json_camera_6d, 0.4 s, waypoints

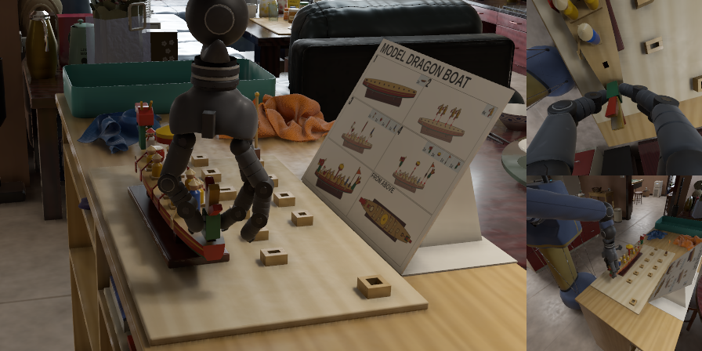R -69 56 1111, -5 95 31, 99 8 -8, 31, tips 0 -19 177, 15 16 177, -15 52 178. Camera 525, 2 -95 -32
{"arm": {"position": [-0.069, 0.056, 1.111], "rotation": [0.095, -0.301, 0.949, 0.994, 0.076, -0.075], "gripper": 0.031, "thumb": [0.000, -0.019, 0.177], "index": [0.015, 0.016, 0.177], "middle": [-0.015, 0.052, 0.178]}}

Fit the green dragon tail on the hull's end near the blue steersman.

{"arm": {"position": [-0.070, 0.065, 1.114], "rotation": [0.095, -0.302, 0.949, 0.994, 0.076, -0.076], "gripper": 0.016, "thumb": [0.000, -0.015, 0.176], "index": [0.015, 0.010, 0.175], "middle": [-0.015, 0.052, 0.178]}}
